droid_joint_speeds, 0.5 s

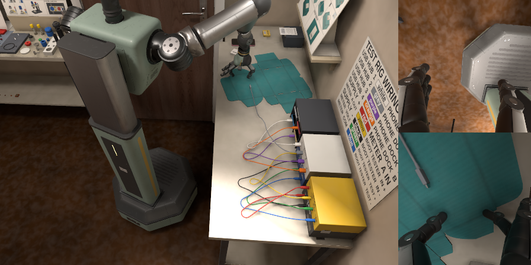R joints -62 142 23 100 -39 14 40, 514 -354 837, 0 0 -100, -26 96 0, 66, tips 0 -42 141, 23 101 130, 0 42 143, -23 101 131. L joints 29 41 -128 90 -3 -41 -150, 98 255 470, 0 0 -100, 0 -100 0, 126, tips 0 76 145, 23 -74 147, 0 -74 147, -23 -74 147. Torso joints 731. Base. Camera -669 -722 1891, 54 29 -79, 45 -89 -2

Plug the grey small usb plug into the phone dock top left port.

[-0.07, 0.04, 0.05, -0.18, -0.02, 0.10, 0.11, 0.48, 0.000, -0.002, 0.000, 0.000, 0.000, 0.000, 0.000, 0.000, 0.000, 0.000, 0.000, 0.000, 0.00, 0.00, 0.00, 0.00, 0.00, 0.00, 0.00, 0.00, 0.000, 0.000, 0.000, 0.000, 0.000, 0.000, 0.000, 0.000, 0.000, 0.000, 0.000, 0.000, 0.000, 0.000, 0.000, 0.000]
